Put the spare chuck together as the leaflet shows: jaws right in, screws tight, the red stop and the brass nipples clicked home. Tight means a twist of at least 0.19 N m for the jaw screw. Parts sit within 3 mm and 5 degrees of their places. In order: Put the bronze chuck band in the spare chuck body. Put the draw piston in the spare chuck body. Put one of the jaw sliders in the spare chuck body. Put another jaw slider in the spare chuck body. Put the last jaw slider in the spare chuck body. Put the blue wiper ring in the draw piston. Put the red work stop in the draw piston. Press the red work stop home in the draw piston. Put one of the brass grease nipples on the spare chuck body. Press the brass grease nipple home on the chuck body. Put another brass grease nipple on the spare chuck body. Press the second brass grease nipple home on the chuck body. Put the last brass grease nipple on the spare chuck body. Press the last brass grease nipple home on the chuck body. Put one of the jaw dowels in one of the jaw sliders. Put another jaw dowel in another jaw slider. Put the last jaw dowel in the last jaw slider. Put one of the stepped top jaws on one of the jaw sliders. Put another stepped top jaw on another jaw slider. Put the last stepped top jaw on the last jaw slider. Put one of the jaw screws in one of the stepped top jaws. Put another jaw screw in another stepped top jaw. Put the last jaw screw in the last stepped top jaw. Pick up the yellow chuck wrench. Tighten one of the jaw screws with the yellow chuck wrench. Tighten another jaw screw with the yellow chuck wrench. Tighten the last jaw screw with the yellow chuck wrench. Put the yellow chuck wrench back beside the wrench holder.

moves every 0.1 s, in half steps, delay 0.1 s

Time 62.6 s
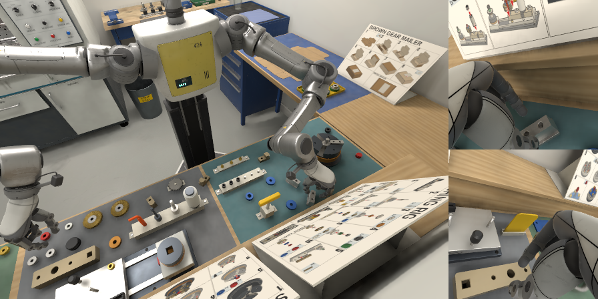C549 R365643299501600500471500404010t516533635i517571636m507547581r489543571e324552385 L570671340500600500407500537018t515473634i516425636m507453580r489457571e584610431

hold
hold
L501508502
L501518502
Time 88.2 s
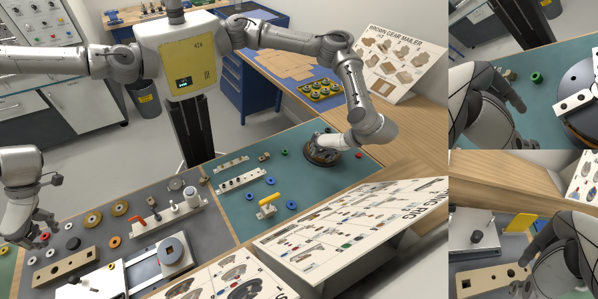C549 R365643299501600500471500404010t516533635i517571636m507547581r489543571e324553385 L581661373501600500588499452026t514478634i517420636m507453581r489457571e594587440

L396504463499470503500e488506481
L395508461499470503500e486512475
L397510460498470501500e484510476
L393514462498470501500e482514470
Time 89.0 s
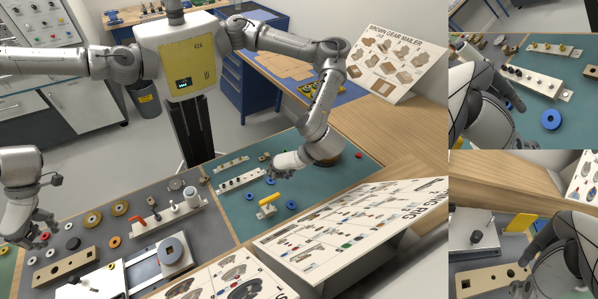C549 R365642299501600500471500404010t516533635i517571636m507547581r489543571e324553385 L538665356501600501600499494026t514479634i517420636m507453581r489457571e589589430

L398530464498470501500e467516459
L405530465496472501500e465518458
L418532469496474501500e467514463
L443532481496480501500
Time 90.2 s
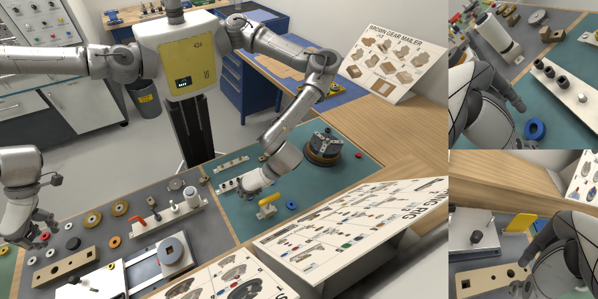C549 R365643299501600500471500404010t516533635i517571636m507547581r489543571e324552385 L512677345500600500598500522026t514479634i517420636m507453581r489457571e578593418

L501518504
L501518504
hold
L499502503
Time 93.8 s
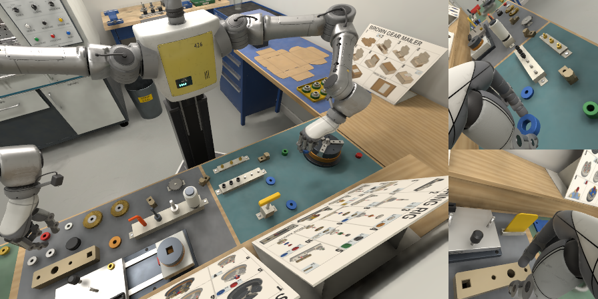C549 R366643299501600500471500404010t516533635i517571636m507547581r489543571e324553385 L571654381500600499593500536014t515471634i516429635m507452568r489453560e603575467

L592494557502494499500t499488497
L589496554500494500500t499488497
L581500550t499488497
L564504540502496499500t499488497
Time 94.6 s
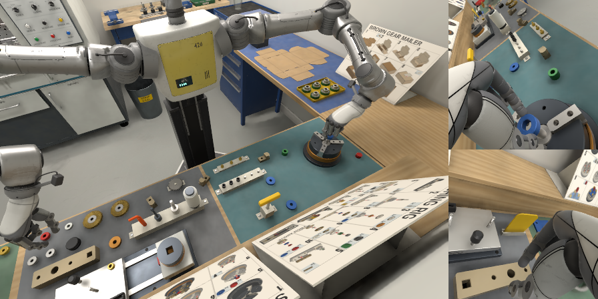C549 R366642299501600500471500404010t516533635i517571636m507547581r489543571e324553385 L598654396500600500591500541014t515471634i516429635m507452568r489453560e604574483

Lt499488497
Lt499488497
L499502503t499488497
L499506503t499488497
L499508503t499488497
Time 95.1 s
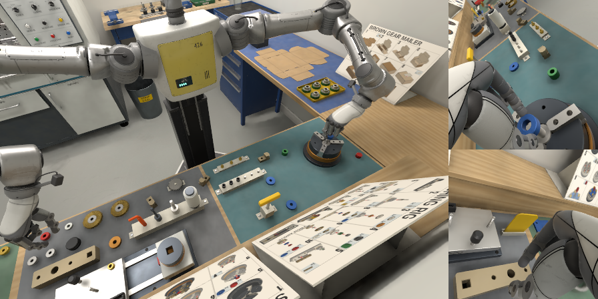C549 R366642299501600500471500404010t516533635i517571636m507547581r489543571e324553385 L598654397500600501591500541014t515471634i516429635m507452568r489453560e604574483

L499508503t498488497
L497506503497500499500t498488497i502512497
Lt498488497
L499500503t498488497
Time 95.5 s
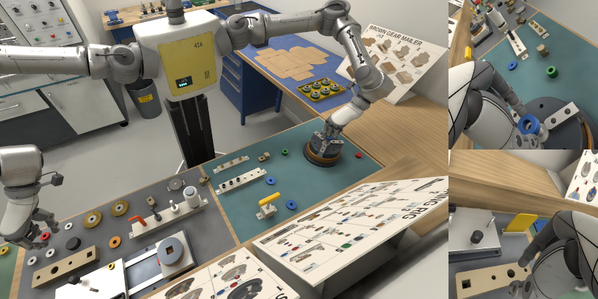C549 R366642299501600500471500404010t516533635i517571636m507547581r489543571e324553385 L598656397500600500591500541014t515471634i516429635m507452568r489453560e604575483

Lt498488497
Lt498488497
L501500502t498488497
L500504500501500502500t498488497
L500510500t498488497
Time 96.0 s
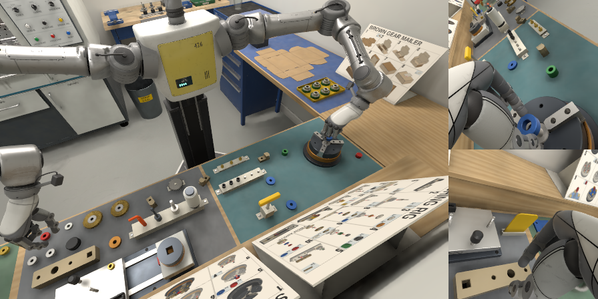C549 R366642299501600500471500404010t516533635i517571636m507547581r489543571e324553385 L598657397501600500591500541014t515471634i517429635m507452568r489453560e604575483

L501516502t498488497e500506489
L499518503t498488497e500504489
L499518503t498489497
L499514503t498489497
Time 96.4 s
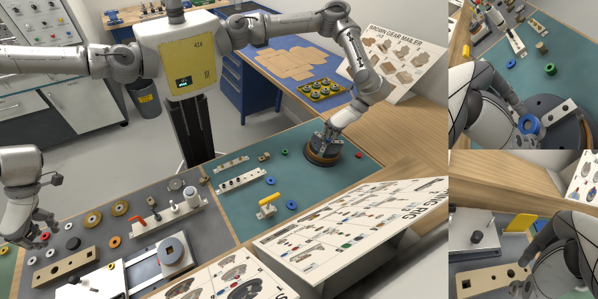C549 R366642299501600500471500404010t516533635i517571636m507547581r489543571e324552385 L598660397500600500591500541014t515471634i517429635m507452568r489453560e604576482

Lt498488497
Lt498489497
L501502502t498488497
Lt498489497
Lt499494499i501506499
Lt500500501i500501500
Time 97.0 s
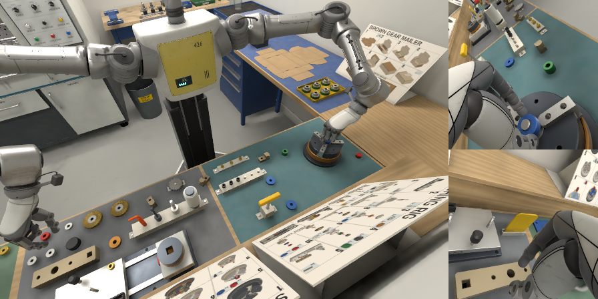C549 R365642299501600500471500404010t516533635i517571636m507547581r489543571e324552385 L598661397500600500591500541015t515471634i517429635m507452568r489453560e604577481

Lt500501500i500499500
hold
Lt500501500i500499500
Lt500501500i500499500
Lt499505500i500494500m500500501
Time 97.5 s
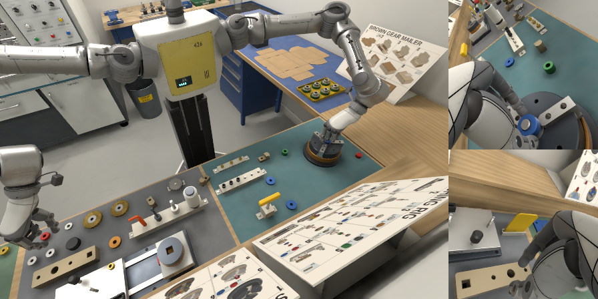C549 R365643299501600500471500404010t516533635i517571636m507547581r489543571e324553385 L598661397500600500591500541017t515473634i517428635m507452568r489453560e604577481

Lt499509500i500490500m500501506r500502505
Lt499510500i500490500r500501505
Lt499510500i500496500m500500507r500501506
Lt499508500i500501500m500500506r500501505
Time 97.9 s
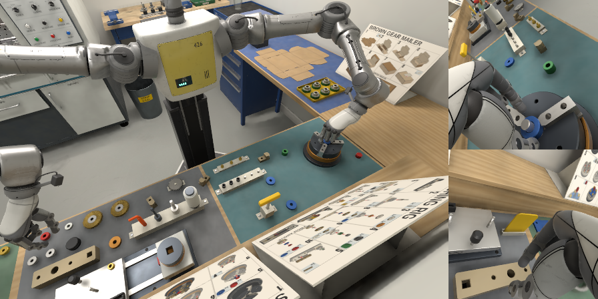C549 R365643299501600500471500404010t516533635i517571636m507547581r489543571e324552385 L598661396500600500591500541026t514478634i517418635m507453573r489455564e604577481

Lm500500505r500502505
Lt500498500
Lt501495500r500501502
hold
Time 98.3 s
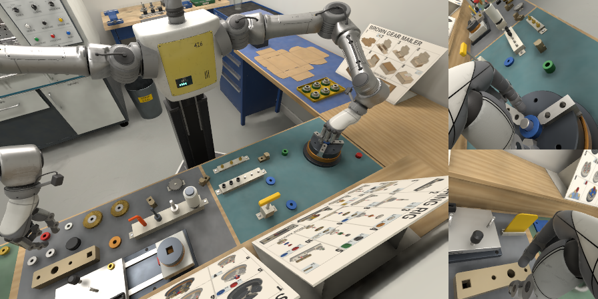C549 R366642299501600500471500404010t516533635i517571636m507547581r489543571e324552385 L598662397500600500591500541032t513484634i517419635m507453579r489456570e604577481

L499496503
L499494503t500498500
L501490502m500500501
L501484502
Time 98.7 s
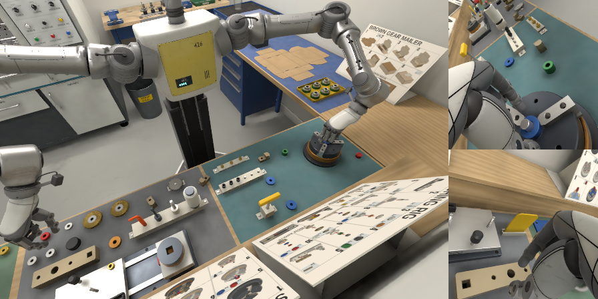C549 R366642299501600500471500404010t516533635i517571636m507547581r489543571e324552385 L598661397500600500591500541028t514480634i517419635m507453580r489457571e604577481

L499478503
L506476500500498500500t500498500i499503500
L523474498500494500500i500502500
L549476494500490500500t500494499i500507499m500500498r500500498
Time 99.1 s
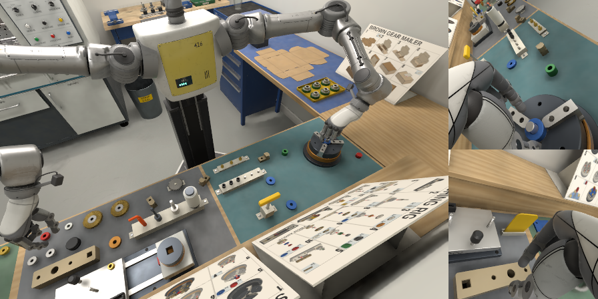C549 R366642299501600500471500404010t516533635i517571636m507547581r489543571e324552385 L598658397500600500591500541027t514479634i517419635m507453580r489457571e604575482

L579486487500484500500t500499500i500501500m500501500r501500500
L597500484500482500500t500499500i500503500
L602514482500482500500t500495500i501506499m500500498r500500499e498526449
L599532484499482498500t500501501i500499500m500499500r499500501e499536441
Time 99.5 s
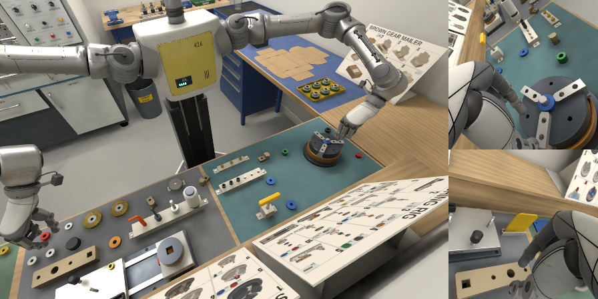C549 R365642299501600500471500404010t516533635i517571636m507547581r489543571e324552385 L613655394499600500586500551021t514476634i516423635m507453580r490457571e604577479

L595548485501480497500e494544434
L577564490501480497500r500500501
L555574492501482497500t500501500
L533570498499486496500
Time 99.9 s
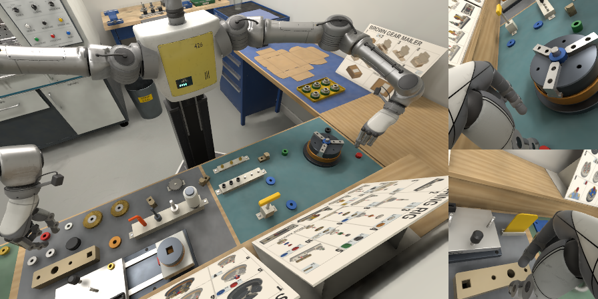C549 R366642299501600500471500404010t516533635i517571636m507547581r489543571e324553385 L630662391499600500580501560022t514476634i517423635m507453580r489457572e603585467

L515550501499490496500
L505528502
hold
L499502503
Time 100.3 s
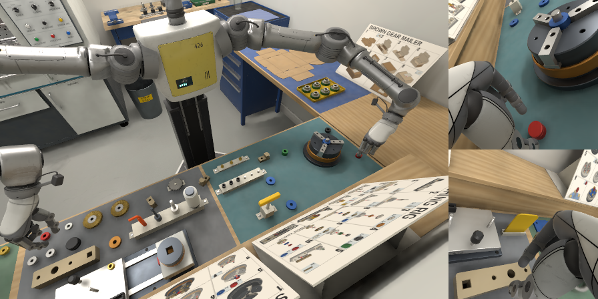C549 R366642299501600500471500404010t516533635i517571636m507547581r489543571e324553385 L636675390500600500574500567023t514476634i516423635m507452580r489457571e602593462

hold
hold
L499510503
L497520503
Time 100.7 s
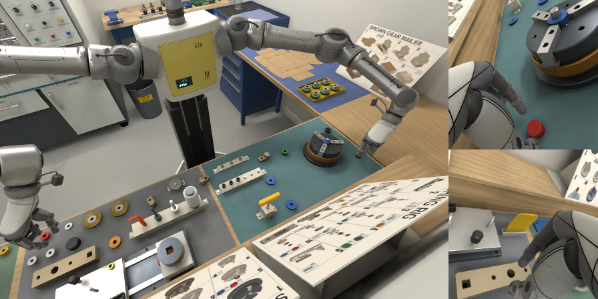C549 R366642299501600500471500404010t516533635i517571636m507547581r489543571e324553385 L636675390500600500574500567023t514476634i516423635m507452580r489457571e602593462

L496526501
L496524501
L498514501
L499504503
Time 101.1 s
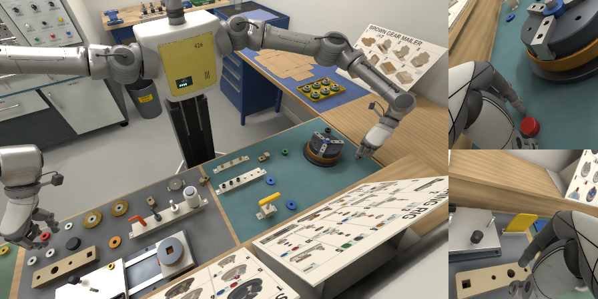C549 R366642299501600500471500404010t516533635i517571636m507547581r489543571e324553385 L636680390500600500574500567023t514476634i516423635m507452580r489457571e601597461

hold
Lt501498500i500501500
Lt501494500i500504500
hold
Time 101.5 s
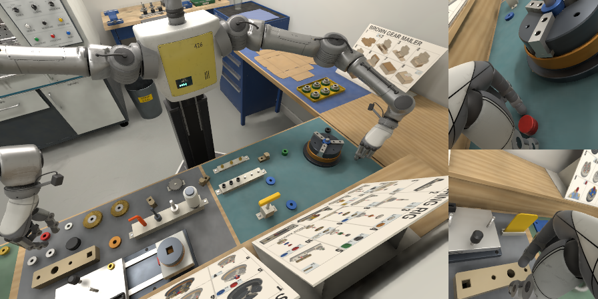C549 R366642299501600500471500404010t516533635i517571636m507547581r489543571e324553385 L636681390500600500574500567021t514475634i516423635m507452580r489457571e601597461

Lt501495500i500505500
Lt501496500i500505500
Lt501496500i500505500
Lt501496500i500505500
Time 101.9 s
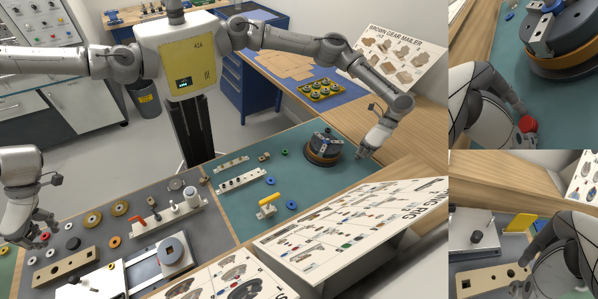C549 R366642299501600500471500404010t516533635i517571636m507547581r489543571e324553385 L636681390500600500574500567012t515469634i516427636m507452580r489457571e601597461

Lt500496500i500506500
Lt500501500i500502500
Lt500496498i501506498r500500499
Lt501491497i502510497m500500497r500500497
Lt501488497i502512497r500500497
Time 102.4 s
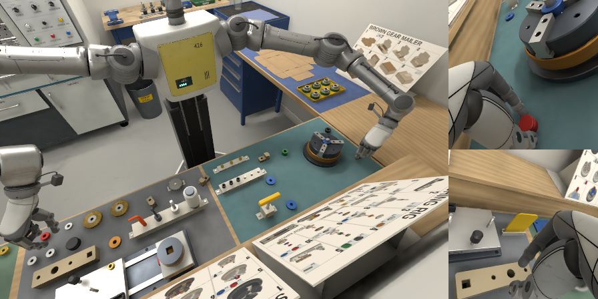C549 R365643299501600500471500404010t516533635i517571636m507547581r489543571e324553385 L636681390500600500574500567010t516467634i516430636m507452580r489457571e601597461

L499498503t501489497m500500496r500500497
L499492503t501489497m500500497r500500497
L499482503t500489497m500500497r500500497e500488496
L498466501500502500500t501489497m500500497r500500497e500474496
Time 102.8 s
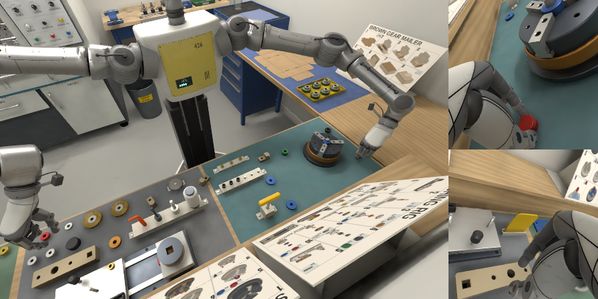C549 R366642299501600500471500404010t516533635i517571636m507547581r489543571e324553385 L636681390500600500574500567008t516466634i517431636m507452576r489457568e601597461

L493448503500506500500t501489497m500500497r500499497e504466505
L479426506500512500500
L463410510500516500500t501489497m500500497r500499497
L440410512500518500500
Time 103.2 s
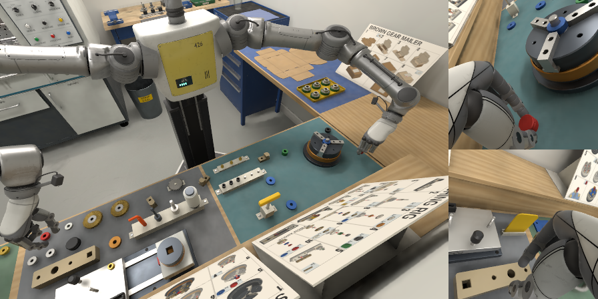C549 R366642299501600500471500404010t516533635i517571636m507547581r489543571e324552385 L635673390500600500576500565008t516466634i517431636m507452572r489456563e602589464

L419422518501520502500t501489497m500500497r500499498
L403442520501520502500
L395464521501520502500e501462542
L392482520501518502500t501489497m500499499r500499499e501470530
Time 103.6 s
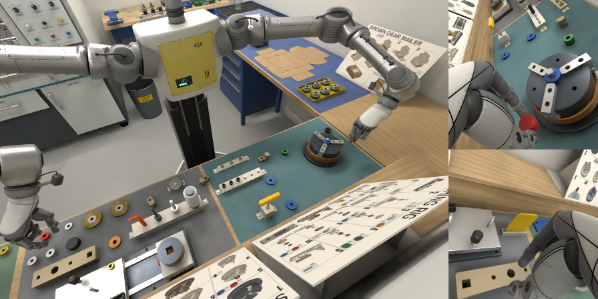C549 R366642299501600500471500404010t516533635i517571636m507547581r489543571e324552385 L619655393501600500584499553008t516466634i517431636m507452569r489455561e604578476

L402496518501516502500
L428506514501512504500
L455510511500510504500
L481508505
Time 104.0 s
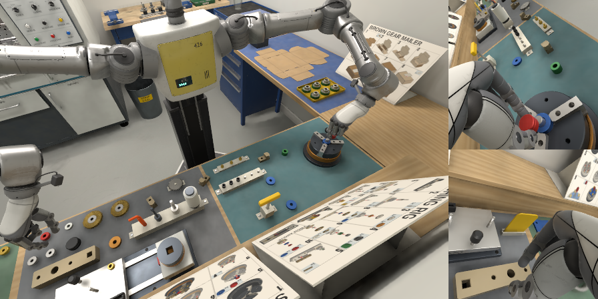C549 R365642299501600500471500404010t516533635i517571636m507547581r489543571e324553385 L600654396502600501590498544009t516466634i517431636m507451568r489454560e604573483

Lt501493498i501507498
Lt501496499i500504499m500501501r500500502
Lm500501503r500501503
hold
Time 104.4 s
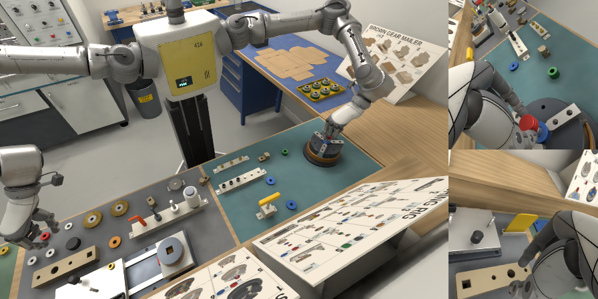C549 R366642299501600500471500404010t516533635i517571636m507547581r489543571e324553385 L598655396500600500591500542009t516466634i517431636m507451568r489454560e604574483

L501504504497500499500m499500503r500501502
L504508505
hold
L501500502498500501500
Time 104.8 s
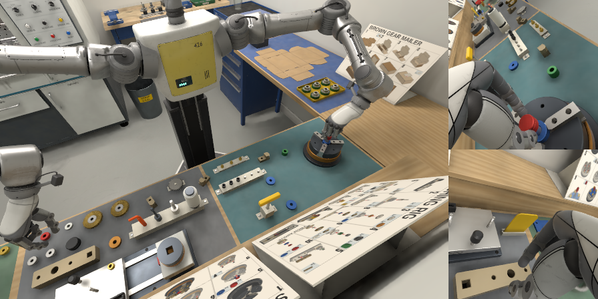C549 R366642299501600500471500404010t516533635i517571636m507547581r489543571e324553385 L598656397500600499591500542009t516466634i516430636m507452571r489455563e604574483

hold
hold
L501504502
L501510502
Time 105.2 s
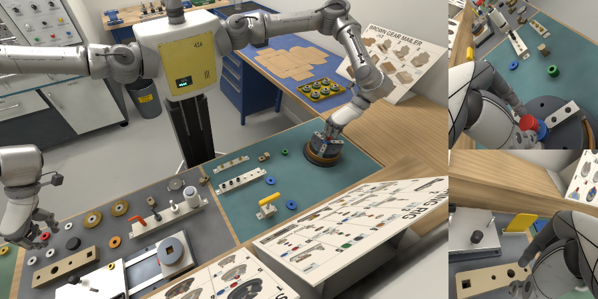C549 R366642299501600500471500404010t516533635i517571636m507547581r489543571e324553385 L598656397500600498591501542009t516466634i516430636m507452572r489455563e604574483

L499514503
L499514503
hold
hold
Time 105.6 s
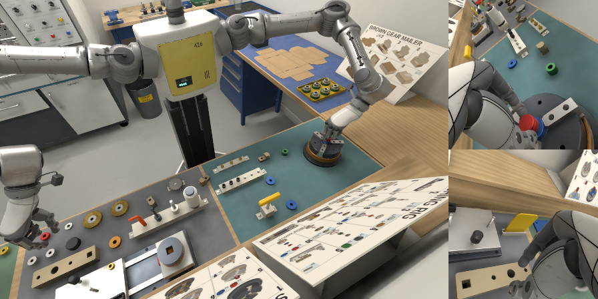C549 R366642299501600500471500404010t516533635i517571636m507547581r489543571e324553385 L598658397500600499591501542009t516466634i516430636m507452572r489455563e604576483

hold
L499500503t500498499i500503499
Lt500499500i500500501
Lt500501500i500499500
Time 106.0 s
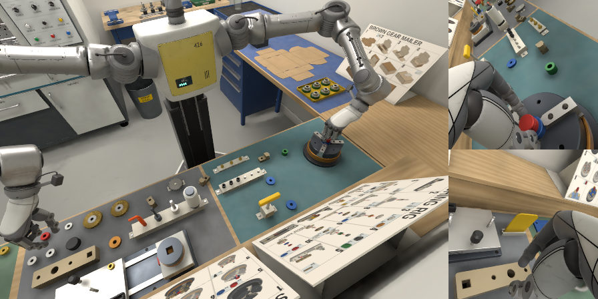C549 R366642299501600500471500404010t516533635i517571636m507547581r489543571e324553385 L598659397500600499591501542009t516467634i516430636m507452572r489455563e604576483

hold
Lt500501500i500499499
Lt500502500
Lt499504500i500496500
